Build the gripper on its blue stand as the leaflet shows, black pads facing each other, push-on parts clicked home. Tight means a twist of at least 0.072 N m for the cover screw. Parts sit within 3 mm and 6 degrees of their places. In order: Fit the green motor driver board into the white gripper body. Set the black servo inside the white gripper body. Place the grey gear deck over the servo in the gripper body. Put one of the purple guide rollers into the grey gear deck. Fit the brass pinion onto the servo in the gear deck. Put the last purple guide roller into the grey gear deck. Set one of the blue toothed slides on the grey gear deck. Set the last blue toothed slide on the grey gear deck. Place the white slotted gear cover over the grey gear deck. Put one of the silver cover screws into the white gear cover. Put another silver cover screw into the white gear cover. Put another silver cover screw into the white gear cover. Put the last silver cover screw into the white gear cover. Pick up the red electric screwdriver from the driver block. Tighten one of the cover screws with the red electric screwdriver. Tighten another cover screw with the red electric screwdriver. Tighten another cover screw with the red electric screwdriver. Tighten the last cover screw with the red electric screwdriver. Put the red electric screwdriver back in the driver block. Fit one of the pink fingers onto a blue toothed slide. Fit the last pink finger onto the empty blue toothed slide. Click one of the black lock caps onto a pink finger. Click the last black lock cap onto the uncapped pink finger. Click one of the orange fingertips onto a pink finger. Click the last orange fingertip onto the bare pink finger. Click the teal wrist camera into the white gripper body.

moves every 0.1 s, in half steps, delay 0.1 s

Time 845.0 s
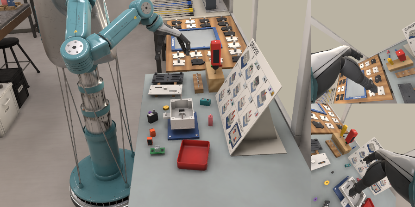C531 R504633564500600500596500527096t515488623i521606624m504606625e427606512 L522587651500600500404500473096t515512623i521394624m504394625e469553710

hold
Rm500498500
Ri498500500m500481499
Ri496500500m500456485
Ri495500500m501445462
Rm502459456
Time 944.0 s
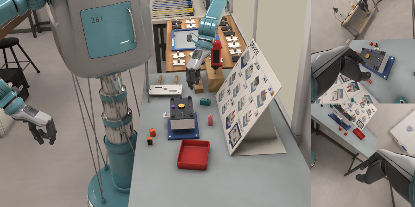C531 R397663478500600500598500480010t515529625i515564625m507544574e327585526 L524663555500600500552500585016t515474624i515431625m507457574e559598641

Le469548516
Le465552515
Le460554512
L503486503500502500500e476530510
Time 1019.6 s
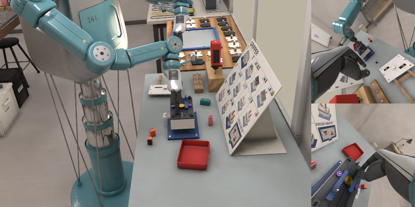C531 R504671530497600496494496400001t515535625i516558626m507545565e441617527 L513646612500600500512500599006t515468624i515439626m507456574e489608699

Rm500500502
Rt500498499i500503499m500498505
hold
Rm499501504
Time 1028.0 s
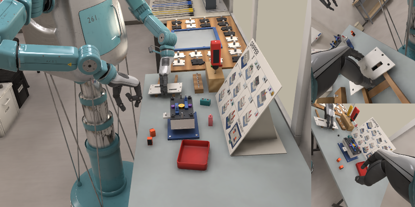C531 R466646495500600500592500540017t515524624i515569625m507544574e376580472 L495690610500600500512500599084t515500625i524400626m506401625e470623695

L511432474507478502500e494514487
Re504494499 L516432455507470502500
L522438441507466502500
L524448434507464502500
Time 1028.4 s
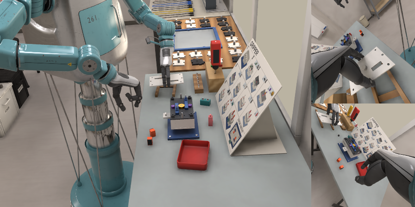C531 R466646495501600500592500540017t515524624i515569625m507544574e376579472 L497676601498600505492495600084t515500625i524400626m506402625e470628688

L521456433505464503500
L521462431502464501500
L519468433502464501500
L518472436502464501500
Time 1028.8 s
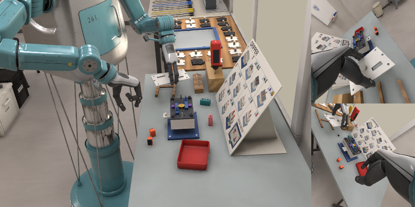C531 R466646495500600500592500539017t515524624i515569625m507544574e376579472 L502668587495600507466491594084t515500625i524400626m506402625e471636670

L516474436502464499500
L514478437500464500500
L513482440500464500500
L511484442499464498500e507504435
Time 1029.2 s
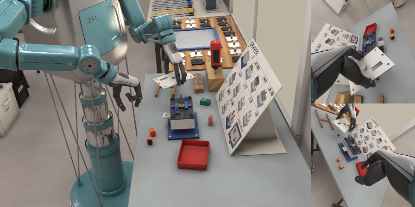C531 R466646495500600500592500539017t515524624i515569625m507544574e376579472 L504663574492599507442490581084t515500625i524400626m506402625e470640652

L512486444499464496500e523494447
L513490446499464498500e526490450
L511492446498464499500e521490447
L507494448497464497500e518490449
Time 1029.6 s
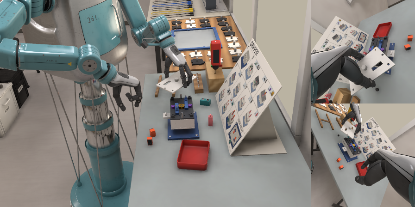C531 R466646495500600500592500539017t515524624i515569625m507544574e376579472 L507661563492600505424491565084t515500625i524400626m506402625e473639643

L507496450499466496500e517486447
L506498450499466496500e513484446
L506500450499464496500e503484443
L504502453498464494500e501484441
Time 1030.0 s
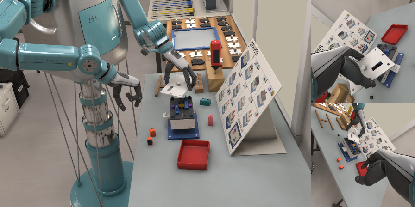C531 R466646495500600500592500539017t515524624i515569625m507544574e376579472 L508661551494600502408494539084t515500625i524400626m506402625e477635628

L503504455498464494500e504480444
L500510460500468494500e507478450
L500512465501470496500e507476454
L500514473499474496500e508478464
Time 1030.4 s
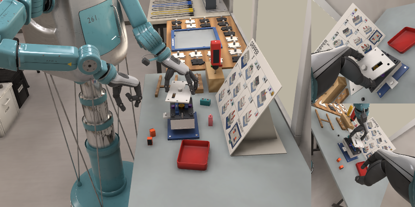C531 R466646495500600500592500539017t515524624i515569625m507544574e376579472 L508662543498600501402498518084t515500625i524400626m506402625e477632619

L500516481499478496500e509482474
L499520490499486498500t499490501e508488485
L499518496500492500500e506494494
L499510498
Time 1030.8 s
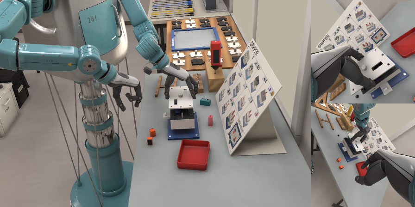C531 R466646495500600500592500540017t515524624i515569625m507544574e376579472 L508667539500600500400500504084t515500625i524400626m506402625e479628613

L500504500
hold
hold
L502502499496500499500
L502504499491498499500e508502512
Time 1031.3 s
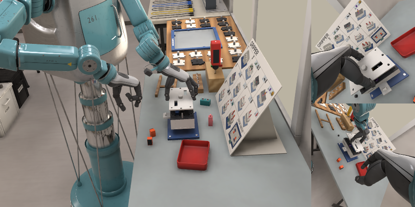C531 R466646495500600500592500540017t515524624i515569625m507544574e376579472 L508667539500600500400500503084t515500625i524400626m506402625e479628613

L502502499492498500500
hold
L500500500
hold
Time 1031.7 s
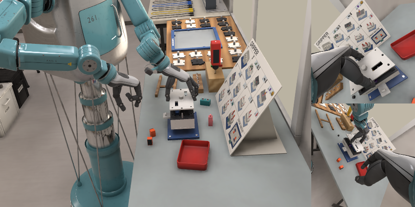C531 R466646495500600500592500539017t515524624i515569625m507544574e376579472 L509668539500600495400500503084t515500625i524400626m506402625e480628615

hold
hold
L500502500e510496499
L500506500e515494500
L500510500e513494500
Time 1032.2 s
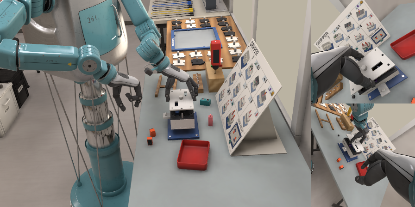C531 R466646495500600500592500540017t515524624i515569625m507544574e376579472 L509668539500600495400500503084t515500625i524400626m506402625e482627615

L500510500e511494501
L501510502e511496501
L500510500e510496499
L500510500e510494499
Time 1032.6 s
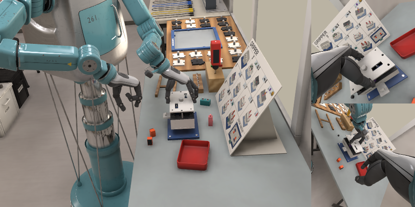C531 R466646495500600500592500540017t515524624i515569625m507544574e376579472 L509671539500600496400500503084t515500625i524400626m506402625e484627615

L500506500e510494499
L500506500e508494500
Le510494499
L500502500
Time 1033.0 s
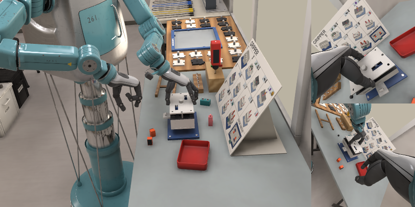C531 R466646495501600500592500539017t515524624i515569625m507544574e376579472 L509672539500600495400500502084t515500625i524400626m506402625e486625615

L500502500
hold
R500500500
hold
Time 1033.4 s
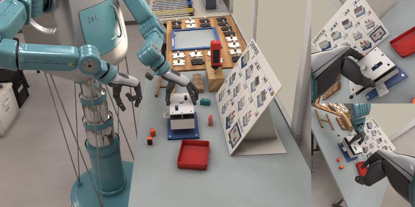C531 R466646495501600500592500540017t515524624i515569625m507544574e376579472 L509673539500600495400500503084t515500625i524400626m506402625e486625615

hold
L500500500500498500500e508494498
L500502500e512492498
L501504502e512492498
L500504500e508494500
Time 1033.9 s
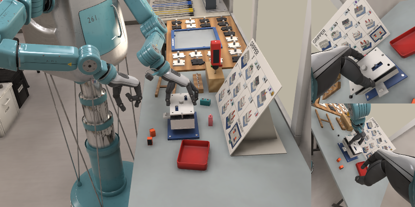C531 R466646495500600500592500540017t515524624i515569625m507544574e376579472 L509673539500600495400500502084t514500625i524400626m506402625e488624615

L500504500e504496499
Lt501490501m499509501
L500502500
hold
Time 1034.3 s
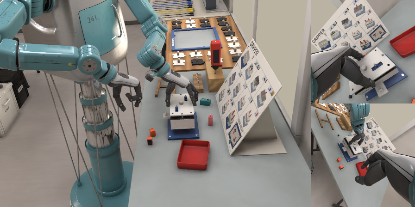C531 R466646495501600500592500540017t515524624i515569625m507544574e376579472 L509674539500600495400500502084t515500625i524400626m506402626e488623615

hold
hold
L500502500
L500504500t500493500i500502500m500506500
Lt500497500i500501500m500502500
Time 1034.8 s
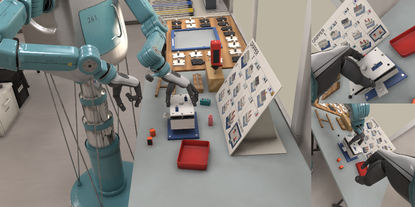C531 R466646495500600500592500540017t515524624i515569625m507544574e376579472 L509674539500600495400500502084t515500625i524401626m506402626e488623615

Lt500501500i500499500m500499500
Li500498500m500499500
Lt500502500m500498500
hold
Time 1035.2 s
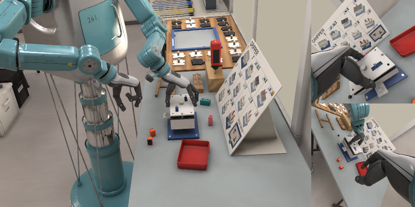C531 R466646495500600500592500540017t515524624i515569625m507544574e376579472 L509674539500600495400500502089t515503624i524399626m506399625e488623615

Li500499499
hold
hold
L498476501i500497499
L498454501
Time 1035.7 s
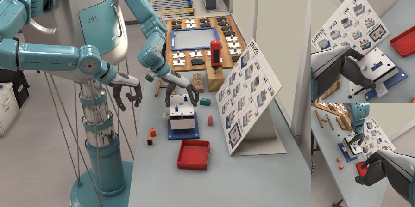C531 R466646495500600500592500540017t515524624i515569625m507544574e376579472 L508673539500600495400500502089t515503624i523400626m506399625e489623615

L500444500
L502448501t500503500
L502468499t500504500i500498499
L500490500i500499499
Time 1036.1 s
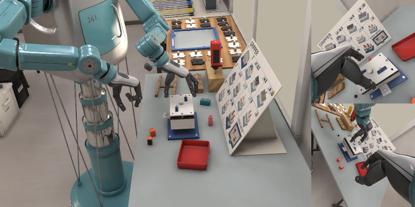C531 R466646495501600500592500540017t515524624i515569625m507544574e376579472 L509662539500600495400500502091t515506624i523400626m506399625e491622615

hold
Lm501500500
hold
Lt500501500i499495499m500506500
Lt501502500i497493498m498528493
Lt501504499i494493497m499550472
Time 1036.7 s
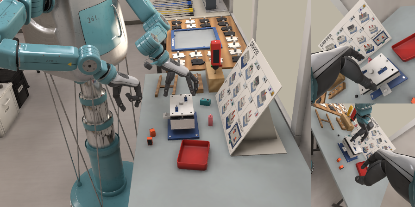C531 R466646495500600500592500540017t515524624i515569625m507544574e376579472 L509662539500600495400500502091t515508624i523401626m506403625e491621614

Lt500504499i493495498m500547457
Lt500503499m504526462
Lm502508477
hold
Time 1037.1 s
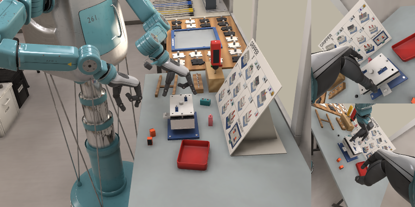C531 R466646495500600500592500540017t515524624i515569625m507544574e376579472 L509662539500600495400500502071t515512623i515396624m506455582e491621614

Lm500501495
hold
hold
hold
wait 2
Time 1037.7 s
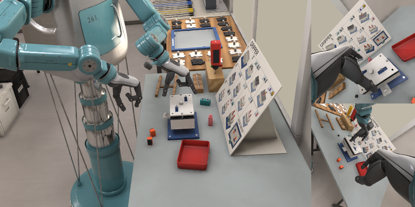C531 R466646495500600500592500540017t515524624i515569625m507544574e376579472 L508662539500600495400500502071t515512623i515395624m506457575e491621614

hold
L501500504500502500500t500498501i500501500
L505502522502508499500t500489501i500506501
L509504543502516501500t500484501i500511501
L510506568502526501500t500487501i500510500e536510583
L511508584502532499500e543506604
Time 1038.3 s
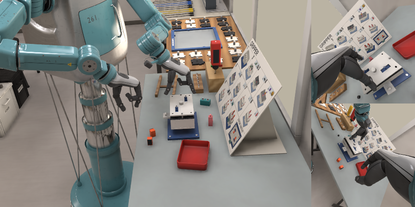C531 R466646495501600500592499540017t515524624i515569625m507544574e376579472 L510663545499600496401499510055t515501624i515406627m506457575e495623625

L509510591502536499500i500508499e538500616
L509510591502538501500t500499498i500511500e531492620
L511510591502538501500t500494499i500512500e526480620
L511512589502538499500t500491500i500512500e519470617
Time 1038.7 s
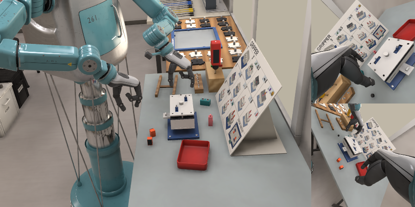C531 R466646495501600500592499540017t515524624i515569625m507544574e376579472 L512665565499600498407500537043t515495625i515418626m506457575e503622650

L512510586502538499500t500490500i500512500e514462615
L513510584502538499500t500490500i500511500e511454610
L515510581502536499500t500491500i500506500e506446603
L514510579502536499500t500490500i500504500
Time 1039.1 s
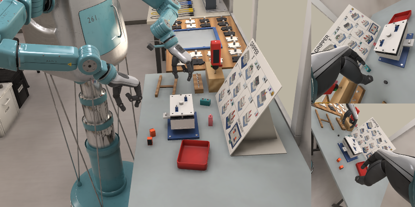C531 R466646495501600500592500540017t515524624i515569625m507544574e376579472 L515667581500600500419500559027t515485625i515430626m506457574e505615669

L515510577500538500500t500496500
L515510575501538502500t500497499i500506499m500500499
L516512572501538502500t500498500i500501500m500499500
L519512569500538500500t500498500i500501500
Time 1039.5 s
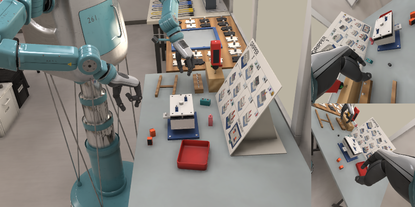C531 R466646495501600500592499540017t515524624i515569625m507544574e376579472 L519669600500600501441499581016t515477624i515436625m506457574e505598691

L519512567500538500500t500494499i500504499m500500499
L519510567500538500500t500496500i500499500m500501500
L519512563500538500500
L520512559500538500500m500500501
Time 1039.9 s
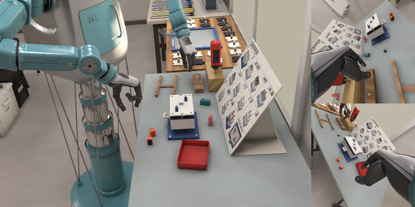C531 R466646495501600500592500540017t515524624i515569625m507544574e376579472 L523672614500600501466499594011t516472624i516437625m506457574e503587699

L521512554500534500500
L519512549500530500500
L519514547500532500500
L521518548501536502500
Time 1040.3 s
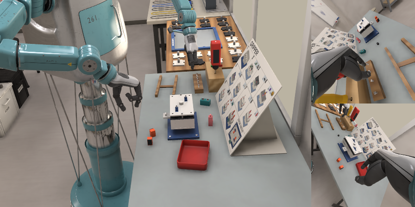C531 R466646495501600500592500540017t515524624i515569625m507544574e376579472 L528674625501600501490499599012t516472625i516435625m506457574e503582701

L521522548501538502500
L522524544498536501500
L518526536498534501500
L512528526500528500500
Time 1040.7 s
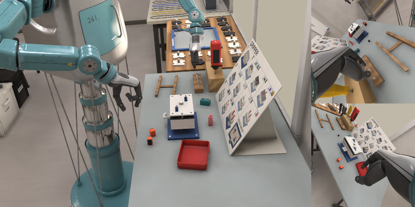C531 R466646495501600500592500540017t515524624i515569625m507544574e376579472 L533679635500600500516500599012t516472625i516435625m506457574e504586699

L509530514500522500500
L504530505500512500500
L501526502
L500514500502502499500
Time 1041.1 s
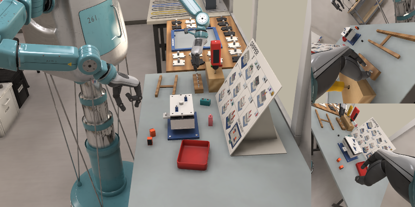C531 R466646495500600500592500540017t515524624i515569625m507544574e376579472 L534685638500600499529501596012t516472625i516435625m506457574e505591695

L500504500
hold
hold
L500514500e504502493
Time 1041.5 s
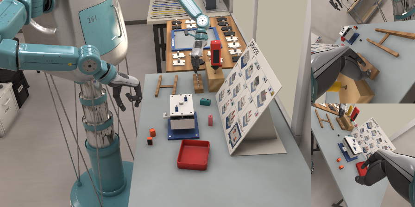C531 R466646495501600500592500540017t515524624i515569625m507544574e376579472 L534687638500600500530500596012t516472625i516435625m506457574e505591695

L501524502
L502522499
L500514500
hold
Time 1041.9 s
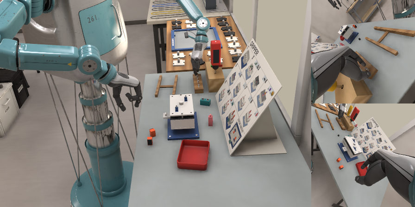C531 R466646495500600500592500539017t515524624i515569625m507544574e376579472 L534691638500600500530500596012t516472625i516435625m506457574e506594693

hold
L500500500t500496500i500503500
Lt500494500i500505500
Li500505500
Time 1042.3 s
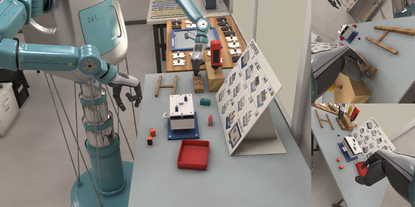C531 R466646495500600500592500540017t515524624i515569625m507544574e376579472 L534691638500600500529500596008t516469625i516437626m506457574e506594693

Lt499495500i500505500
Lt499495500i500505500
Lt500495500i501506500
Lt500495500i501506500
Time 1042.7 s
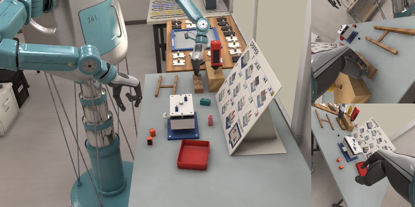C531 R466646495500600500592500540017t515524624i515569625m507544574e376579472 L534691638500600500529500596000t515464625i516442626m506457574e506594693

Lt500497499i500503499m500500499
Li500503498m500500498
Lm500500497
hold
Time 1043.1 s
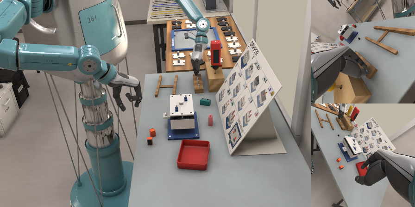C531 R466646495500600500592500540017t515524624i515569625m507544574e376579472 L534691638500600500529500596000t515464625i516443625m506456573e506594693

hold
L500492500
L500482500
L500476500
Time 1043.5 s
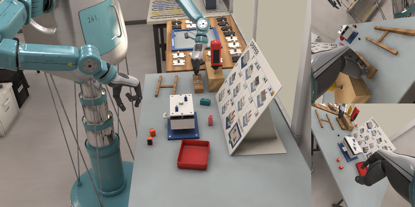C531 R466646495500600500592500540017t515524624i515569625m507544574e376579472 L534690638500600500529500596000t515464625i516443625m506456572e506593693

L499474498
L497468497499498498500
L493462490499496498500
L482464470499492496500
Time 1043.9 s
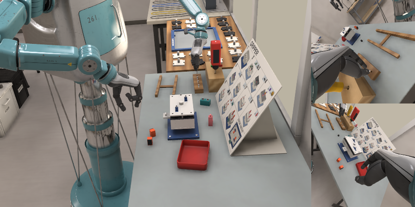C531 R466646495500600500592500540017t515524624i515569625m507544574e376579472 L533682637501600500528500596000t515464625i516443625m506456572e505588697

L471468446498488494500
L460468424498486494500
L453468410498486494500
L453470401498486494500
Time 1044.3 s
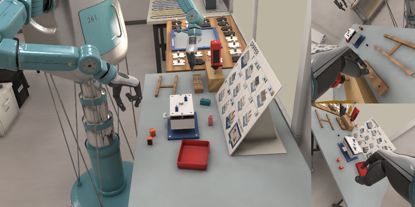C531 R466646495500600500592500540017t515524624i515569625m507544574e376579472 L525675623506600500519499598000t515464625i516443625m506456572e505585697

L454472399499486496500e527508466
L458472398499488498500
L460472397498490501500
L460472397499490502500
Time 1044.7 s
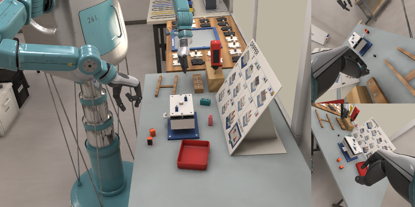C531 R466646495500600500592500540017t515524624i515569625m507544574e376579472 L516669601507600499511500599000t515464625i516443625m506456572e511589689

L462474397501492502500
L466474397501494502500
L468474397499494504500
L473476398499496504500
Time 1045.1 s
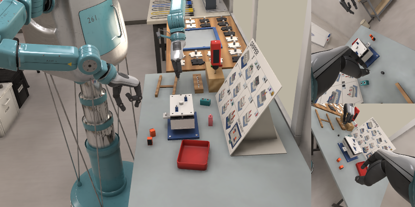C531 R466646495500600500592500539017t515524624i515569625m507544574e376579472 L507664579505600500506500600000t515464625i516443625m506456572e515598672

L474478401499496504500e517520407
L477482413499498504500
L483490426499498504500
L488504447499498504500
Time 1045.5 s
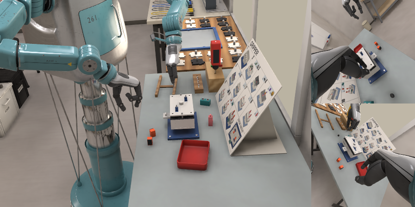C531 R466646495500600500592500539017t515524624i515569625m507544574e376579472 L503660562502600500504500600000t515464625i516443625m506456572e518601658

L494516466499500502500t501497499i500502500m500500499
L497528484
L498530494
L500520500
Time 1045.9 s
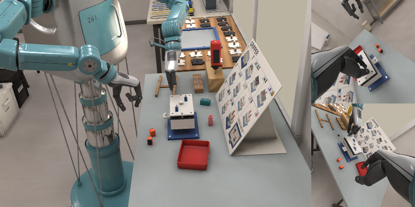C531 R466646495500600500592500540017t515524624i515569625m507544574e376579472 L501665555500600500504500600000t515463624i516443626m506456571e516605649

hold
hold
L500500500
hold
L500500500494500502500
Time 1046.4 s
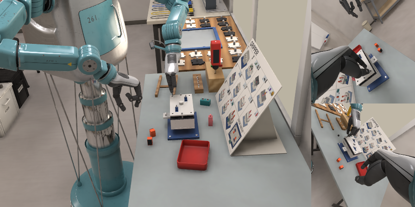C531 R466646495501600500592500540017t515524624i515569625m507544574e376579472 L501666555500600500504500600000t515463624i516443626m506456571e516605649

L499500502488500502500
hold
hold
hold
